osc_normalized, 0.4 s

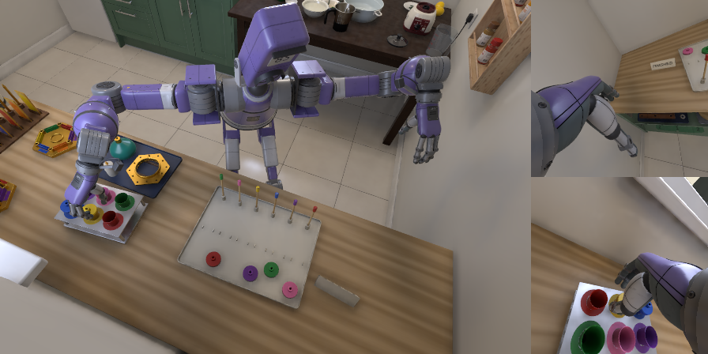R 430 -538 154, 0 0 -100, 72 -69 0, 37, tips 15 21 124, 24 74 125, 6 73 125, -10 41 62. L 412 440 301, 0 0 -100, -100 0 0, 96, tips 15 12 123, 21 -106 124, 4 -106 125, -13 -107 122. Base. Camera 904 -128 944, -55 13 -83, 15 99 5

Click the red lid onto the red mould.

[0.258, 0.548, -0.023, 0.000, 0.010, 0.063, 0.22, 0.000, 0.000, 0.000, 0.000, -0.006, 0.000, 0.000, 0.000, 0.000, 0.000, -0.003, 0.009, 0.000, 0.000, 0.000, 0.000, 0.000, 0.000, -1.00, 0.000, 0.000, 0.000, 0.000, 0.000, 0.000, 0.000, 0.000, 0.000, 0.000, 0.000, 0.000, 0.000, 0.000, 0.000]
